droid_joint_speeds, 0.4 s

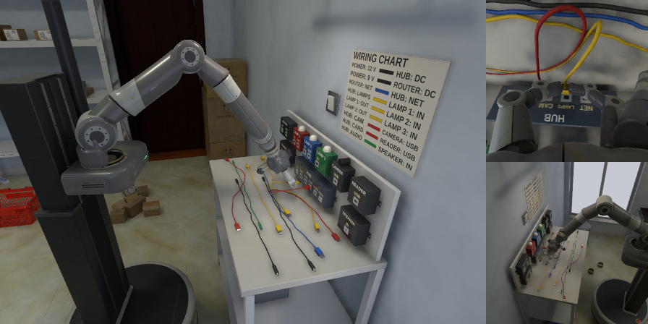R joints -22 51 -10 94 7 6 -89, 767 158 47, 51 4 -86, -12 99 -3, 8, tips 0 -19 159, 30 124 157, 0 12 161, -30 125 156. Torso joints 780. Camera 507 -860 671, 4 89 -45, 100 -4 -1

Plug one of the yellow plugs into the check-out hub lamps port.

[-0.15, 0.03, -0.14, 0.08, 0.13, -0.30, 0.17, 1.00, 0.000, 0.000, 0.000, 0.000, 0.000, 0.000, 0.000, 0.000, 0.000, 0.000, 0.000, 0.000, 0.000]
